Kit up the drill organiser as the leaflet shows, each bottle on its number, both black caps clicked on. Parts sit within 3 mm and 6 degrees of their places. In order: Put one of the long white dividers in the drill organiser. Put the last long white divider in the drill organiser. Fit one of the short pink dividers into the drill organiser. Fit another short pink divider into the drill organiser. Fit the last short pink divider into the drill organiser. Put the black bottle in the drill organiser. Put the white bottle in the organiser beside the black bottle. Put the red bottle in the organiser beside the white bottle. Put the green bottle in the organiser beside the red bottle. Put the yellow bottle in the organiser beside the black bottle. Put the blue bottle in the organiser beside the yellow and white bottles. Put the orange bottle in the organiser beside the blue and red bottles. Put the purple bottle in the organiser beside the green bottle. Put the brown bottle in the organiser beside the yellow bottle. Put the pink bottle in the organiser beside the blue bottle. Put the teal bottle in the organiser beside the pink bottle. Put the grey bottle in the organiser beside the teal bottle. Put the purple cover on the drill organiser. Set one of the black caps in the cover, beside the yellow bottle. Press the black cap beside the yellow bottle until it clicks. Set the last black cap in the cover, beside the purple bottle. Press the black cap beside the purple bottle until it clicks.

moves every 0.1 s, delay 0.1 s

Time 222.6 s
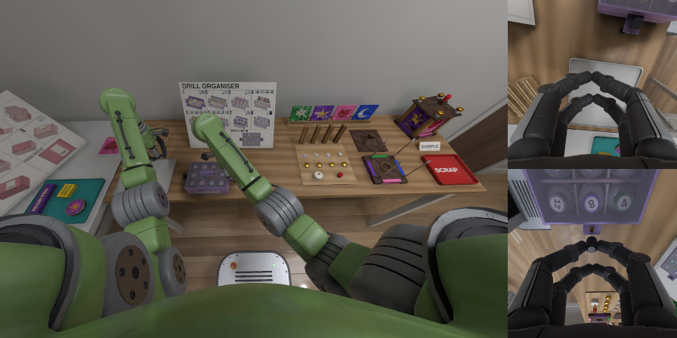C559 R482653340525597501498500600010t518486646i518513646m482506644r482495644e517609283 L403645353500600500513500401000t519505646i518492646m482495646r482508646e433603285

hold
Ri500480491m500487494r500513494 Lr500497498
R501499499500500501500
hold
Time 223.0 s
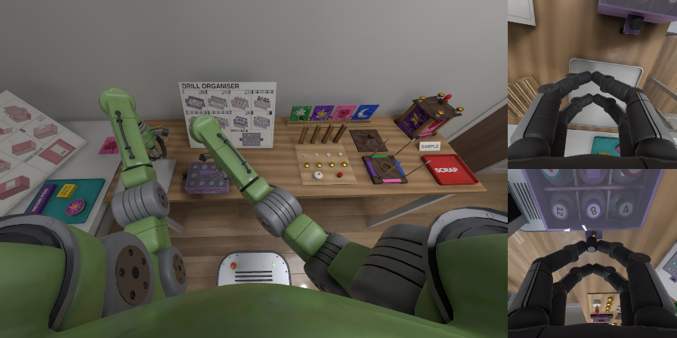C559 R481654339525597501499500600010t518486646i518513646m482506644r482495644e516609283 L403645353500600500513500401000t519505646i518492646m482495646r482508646e433603285

R502499499
Rt500513494i500481491m500488494r500512494e500491501
hold
Rt500513495i500482492m500489495e499492501
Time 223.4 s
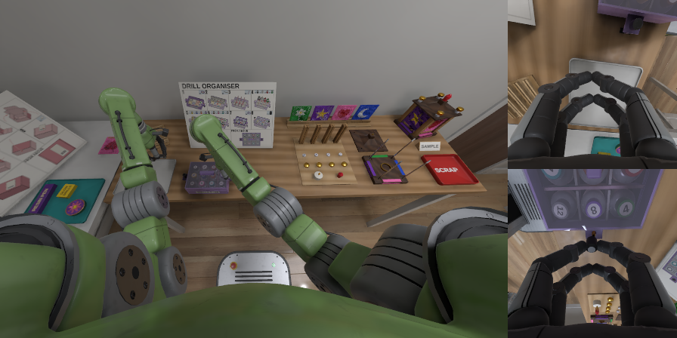C559 R481654339525597500499500600010t518486646i518513646m482506644r482495644e516609283 L403645353500600500513500401000t519505646i518492646m482496646r482509646e433603285

Re499493501
Re499493501
Re499493501
R501500499t500512495i500483493m500490495r500510495
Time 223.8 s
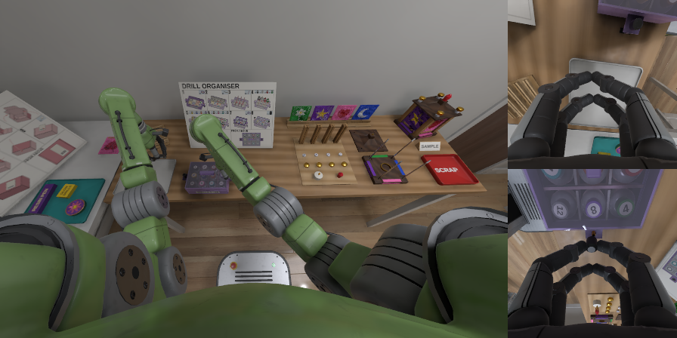C559 R481654339525597500499500600010t518486646i518513646m482506644r482495644e516609283 L403645353500600500513500401000t519505646i518492646m482496646r482509646e433603285

R500502500t500511496i500484494m500491496r500509496
R500503501t500510495i500485494m500492496r500508496
R500504502t500510496i500486494r500507497
R501504501t500509496i500487495m500494497r500506497e499500503
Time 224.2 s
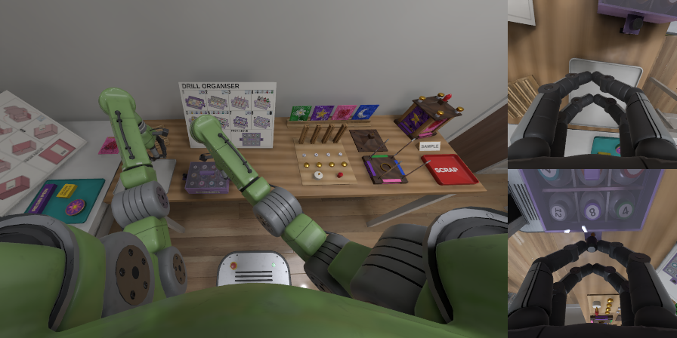C559 R481655340525597500499500600011t518486646i518513647m482506644r482494644e516610283 L403645353500600500513500401000t519505646i518492646m482496646r482509646e433603285

R501504499m500493497r500507497e500500502
R501505498i500486494e500503501 Lm500503499
R501505499t500510496
R501504500 Lr500497499
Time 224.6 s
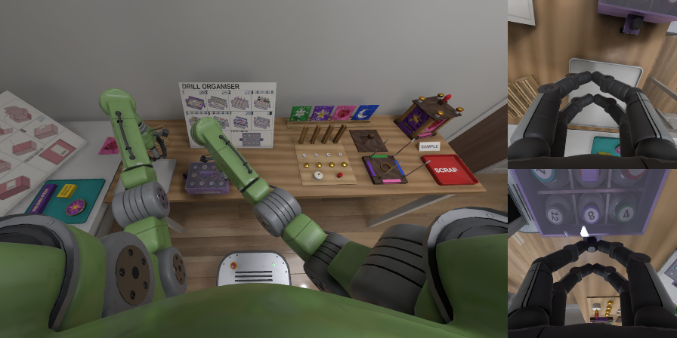C559 R481658340525597500499500600011t518486646i518513647m482506644r482494644e516611283 L403645353500600500513500401000t519505646i518492646m482496646r482509645e433603285

R501504499 Li500504498m500503498
R501503499
R501501499 Lt500497499
hold
